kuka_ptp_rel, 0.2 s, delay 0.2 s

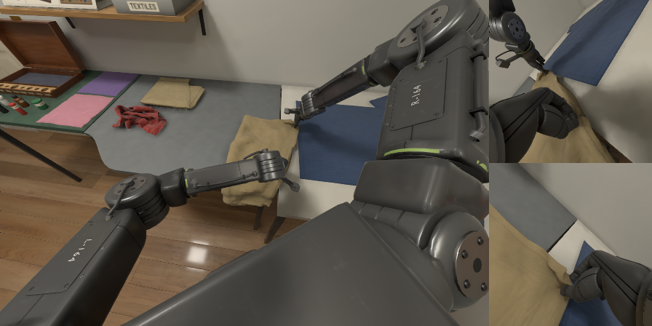R joints -54 132 2 92 52 -24 111, 533 -492 33, 2 1 -100, 80 -59 1, 0, tips 13 31 105, 14 43 105, 5 38 52, -9 36 47, -18 35 43. L joints 65 -14 -94 88 37 -67 53, 338 -273 30, 0 -1 -100, -56 83 0, 0, tips 15 -38 102, 17 -49 104, 7 -45 106, -11 -42 102, -23 -44 92. Torso joints 616. Base. Head -26 54. Camera 119 -34 535, 52 -25 -82, -44 -90 0

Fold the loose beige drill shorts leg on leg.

R: PTP_REL {A1 -0.16, A2 -0.01, A3 0.07, A4 -0.11, A5 -0.03, A6 0.04, A7 0.02}
L: PTP_REL {A1 -0.08, A2 -0.06, A3 0.01, A4 -0.13, A5 -0.04, A6 0.04, A7 -0.06}
L: GRIP(0.3)
